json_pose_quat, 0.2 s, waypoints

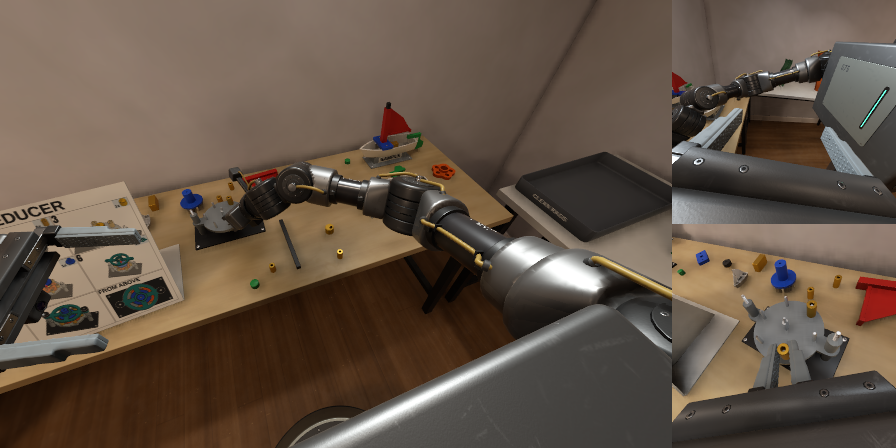R 690 60 86, 57 49 -66, 65 -76 0, 15. L 335 144 369, -17 -97 -15, -98 18 -5, 110. Base. Camera 124 -27 618, 62 -23 -75, -35 -94 0
{"right": {"position": [0.690, 0.060, 0.086], "rotation": [0.145, -0.854, -0.312, -0.389], "gripper": 0.015}, "left": {"position": [0.335, 0.144, 0.369], "rotation": [0.486, 0.473, -0.593, 0.434], "gripper": 0.110}, "base": [0.000, 0.000, 0.000]}

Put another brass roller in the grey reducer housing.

{"right": {"position": [0.690, 0.061, 0.077], "rotation": [0.144, -0.855, -0.311, -0.389], "gripper": 0.000}}
